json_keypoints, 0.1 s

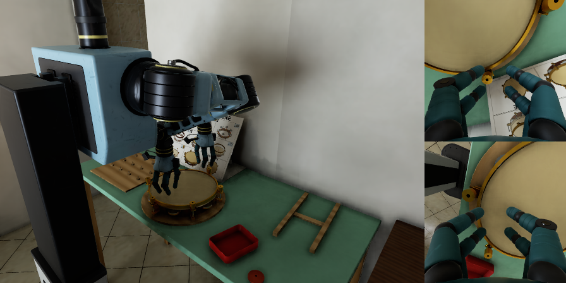R 273 58 107, 0 0 -100, 93 36 0, 32, tips 18 -24 131, 19 24 131, -19 23 131, -19 -23 131. L 513 99 108, -1 0 -100, 37 93 0, 31, tips 19 24 131, 19 -24 131, -19 -23 131, -19 24 131. Base. Camera -268 -658 651, 68 62 -38, 67 -74 0
{"right": {"points": [272.6, 57.9, 227.1, 248.7, 48.6, 107.0, 297.2, 67.0, 107.2], "thumb": [18.1, -24.0, 130.6], "index": [18.6, 24.1, 131.0], "middle": [-18.6, 22.8, 130.8], "ring": [-18.6, -22.9, 130.7]}, "left": {"points": [513.3, 99.1, 228.2, 522.2, 122.3, 108.0, 503.2, 75.2, 108.3], "thumb": [18.7, 23.5, 131.0], "index": [18.6, -23.5, 130.9], "middle": [-18.6, -23.2, 131.4], "ring": [-18.6, 23.5, 131.0]}, "base": [0.0, 0.0, 0.000]}

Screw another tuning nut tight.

{"right": {"points": [250.8, 69.7, 226.6, 237.9, 46.8, 106.7, 263.2, 92.1, 106.6], "thumb": [18.1, -24.5, 130.6], "index": [18.6, 24.3, 130.9], "middle": [-18.6, 23.1, 130.9], "ring": [-18.6, -22.6, 130.5]}, "left": {"points": [532.7, 86.6, 226.5, 528.7, 111.3, 106.4, 536.7, 61.2, 106.5], "thumb": [18.7, 23.7, 131.0], "index": [18.6, -24.3, 130.8], "middle": [-18.6, -23.1, 131.4], "ring": [-18.6, 23.3, 131.2]}, "base": [0.1, -0.2, 0.000]}
